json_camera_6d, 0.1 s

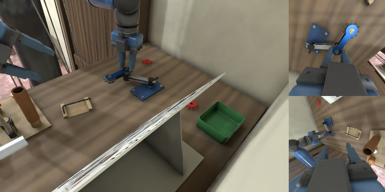R -247 -78 432, 49 21 85, -54 84 10, 60. L -63 -113 668, -7 73 68, -90 -33 27, 30. Base. Camera 1276, 6 -73 -68
{"right": {"position": [-0.247, -0.078, 0.432], "rotation": [0.687, 0.503, -0.524, -0.536, 0.838, 0.103], "gripper": 0.060}, "left": {"position": [-0.063, -0.113, 0.668], "rotation": [-0.420, 0.596, -0.685, -0.905, -0.331, 0.267], "gripper": 0.030}, "base": [0.000, 0.000, 0.000]}

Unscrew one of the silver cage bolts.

{"right": {"position": [-0.247, -0.078, 0.432], "rotation": [0.687, 0.503, -0.524, -0.536, 0.838, 0.103], "gripper": 0.060}, "left": {"position": [-0.063, -0.113, 0.668], "rotation": [-0.806, 0.361, -0.469, -0.588, -0.580, 0.564], "gripper": 0.030}, "base": [0.000, 0.000, 0.000]}
